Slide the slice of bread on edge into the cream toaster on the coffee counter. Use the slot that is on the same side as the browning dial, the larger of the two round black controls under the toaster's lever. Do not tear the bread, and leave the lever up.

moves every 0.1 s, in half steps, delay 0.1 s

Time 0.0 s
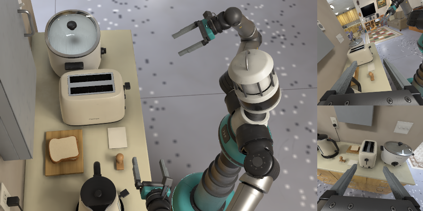C556 R543776511418554480476500597080e629797545 L518782388483533593597523509080e578807330

hold
R493500497502498500500
R483498493504494499500
R465498485510488496500
R446496476515482496500
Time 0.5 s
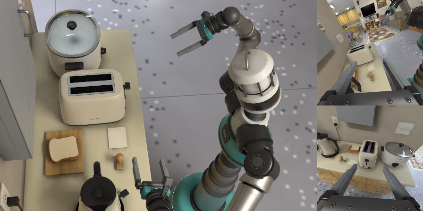C556 R540776510419555479473498596080e627795546 L518782388483533593597523509080e578807330

R428498465519478495500
R418504456521476495500
R415512451521474495500
R418522444521474495500
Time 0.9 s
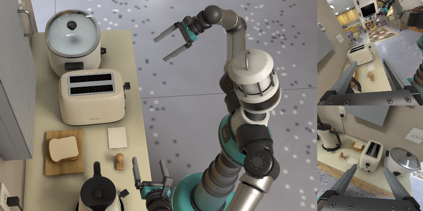C556 R526776503425561475459487590080e609785551 L518782388483533593597523509080e578807330

R426532441521476495500
R431542436519476495500
R439548435519476495500
R447554432519476495500
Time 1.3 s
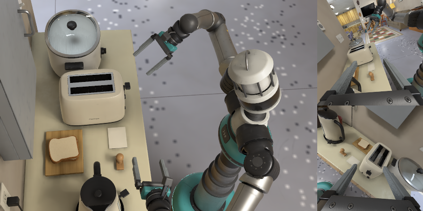C556 R507785487435570471440475576080e585780549 L518782388483533593597523509080e578807329

R454560430522476497500e420502470
R462566429521474495481e428502469
R473570433521474495500
R486574439523472494500
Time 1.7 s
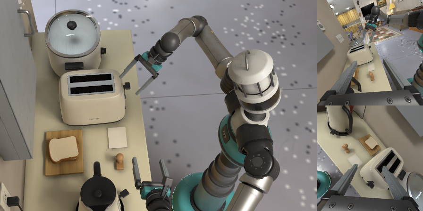C556 R498799471443577472425466557072e566780542 L518782388483533593597523509080e578807330

R489574443523472494500
R484570448523474492500
R472568454523474492500
R457566456521472495500
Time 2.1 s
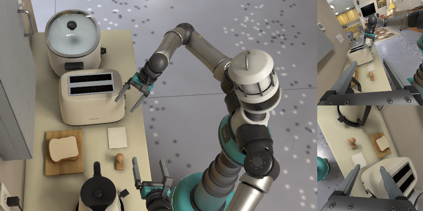C556 R494815459453585476414462533061e553784533 L518782388483533593597523509080e578807330

R447566460521472495500
R443566462523472494500
R439568463523472494500
R438568465523472494500
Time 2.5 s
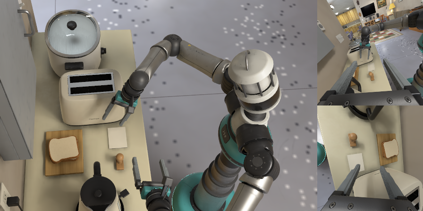C556 R483830450463591483407463507061e541788520 L518782388483533593597523509080e578807330

R443566471521474495500
R447560474519478495500
R458544480514484498500
R472528488508488499500
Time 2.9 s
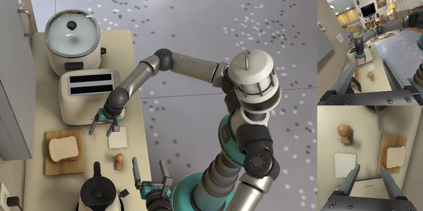C556 R471844444470595492406469484061e533791503 L518782388483533593597523509080e578807330

R485514496504494499500
hold
R500500500
hold
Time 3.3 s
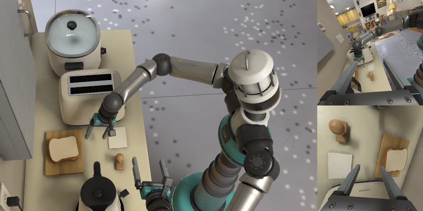C556 R468847443471595493407470479061e531792498 L518782388483533593597523509080e578807330

R500500500
R498506498
R497516494
R494530489
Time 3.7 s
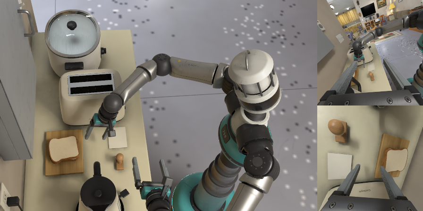C556 R468848442471595493407470479061e531792498 L518782388483533593597523509080e578807330

R492544485500500502500
R492548487
R494542489
R495530493
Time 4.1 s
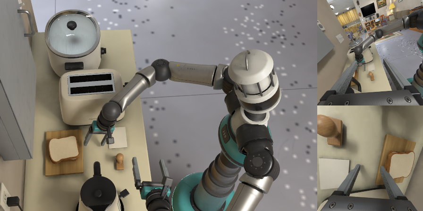C556 R466857440470595493407469479061e531796494 L518782388483533593597523509080e578807330

R498520498
R500510500
R500504500
hold
hold
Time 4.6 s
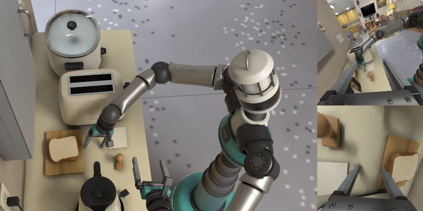C556 R466861439470595493407469479061e531799493 L519781388483533593597523509080e578807330

R494494499
R486484498
R473482494
R462490492
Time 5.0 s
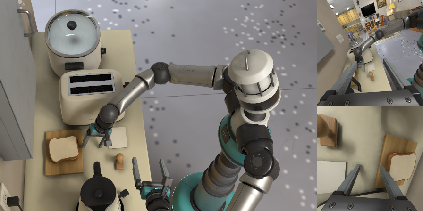C556 R464859439470595493407469479061e530798491 L518782388483533593597523509080e578807330

R456496489
R454500489
R454500491
R458502492
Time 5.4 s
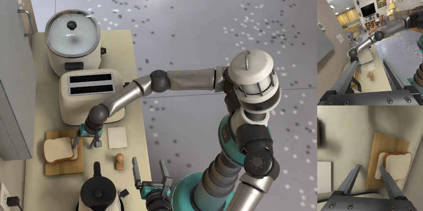C556 R455858436470595493407470479061e529796480 L518782388483533593597523509080e578807330

R475510496502502502500
R492516499
R503512504
R511506506
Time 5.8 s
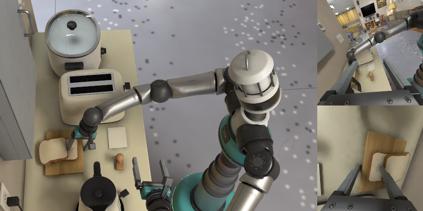C556 R450860435470595494407469479061e529796468 L519782388483533593597523509080e578807330

R526504508
R538502508
R542500509
R538500508498500500493
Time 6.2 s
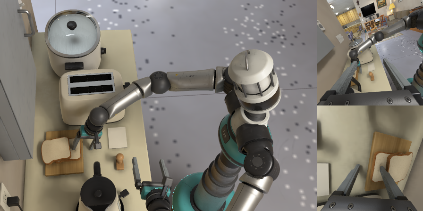C556 R456860437469595494407469479061e529797479 L518782388483533593597523509080e578807330

R519500503497500507500
R496500499496500515485
R485500496496500525500
R485500496493500530485
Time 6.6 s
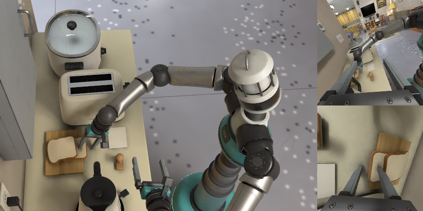C556 R458860437461592492410460480041e530798489 L518782388484533593597523509080e578807330

R489498498492500528500
R492498499494500523493
R494500499496500525500
R496500499496500523491
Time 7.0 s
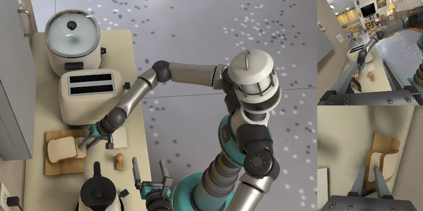C556 R456860437443581488421441483025e532801496 L518782388483533593597523509080e578807330

R495496497496500515500
R494496499499500504492
R493494497
R494494499
